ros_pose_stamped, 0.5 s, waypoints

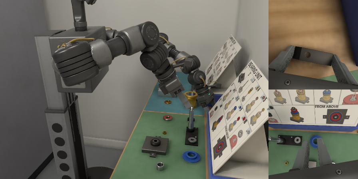R 550 -400 244, 54 8 -84, 14 -99 0, 19. L 728 -42 17, 45 -24 -86, -48 -88 0, 80. Base. Camera 474 -1168 608, -13 92 -37, 99 13 -4
right_pose: {position: {x: 0.5499, y: -0.3996, z: 0.2439}, orientation: {x: -0.957, y: -0.066, z: -0.283, w: 0.020}}
right_gripper: {position: 0.0185}
left_pose: {position: {x: 0.7276, y: -0.0419, z: 0.0168}, orientation: {x: 0.935, y: -0.237, z: 0.255, w: 0.065}}
left_gripper: {position: 0.0801}
base: {forward: 0.0000, left: 0.0000, turn_left: 0.000}

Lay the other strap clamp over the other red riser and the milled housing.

right_pose: {position: {x: 0.5499, y: -0.3995, z: 0.2439}, orientation: {x: -0.957, y: -0.066, z: -0.283, w: 0.020}}
left_pose: {position: {x: 0.7221, y: -0.0386, z: 0.0443}, orientation: {x: 0.935, y: -0.237, z: 0.255, w: 0.065}}
left_gripper: {position: 0.0703}
